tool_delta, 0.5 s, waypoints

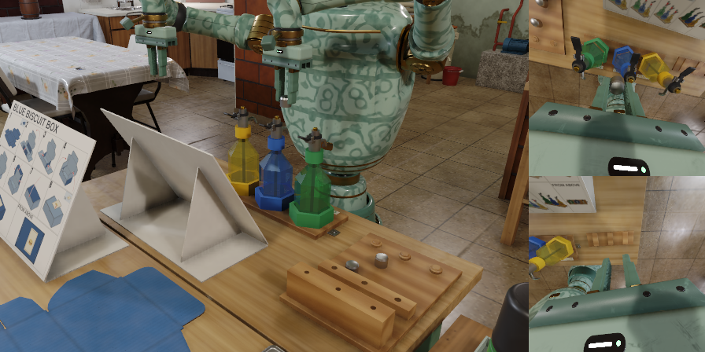R -293 282 1316, -1 100 -1, -85 -1 53, 22. L 52 287 1069, 0 100 -1, -72 0 69, 26. Base. Camera 590, 0 42 91, 100 -1 0

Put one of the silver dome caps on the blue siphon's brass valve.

R500500500 L494534516499500500474 B500500500
